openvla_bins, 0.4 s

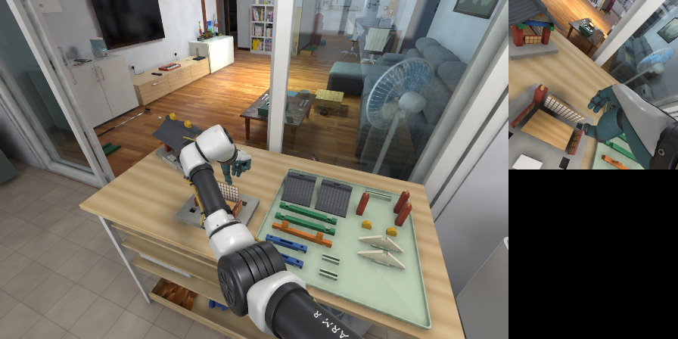R -69 24 767, -1 78 63, 36 -58 73, 30, tips 15 24 124, 24 69 125, 7 69 126, -10 40 66, -22 39 59. Base. Camera 629, 1 -80 -60

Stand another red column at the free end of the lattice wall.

131 128 124 129 128 128 79 128 128 128 128 128 128 128 128 128 128 128 128 128 128 128 128 128 128
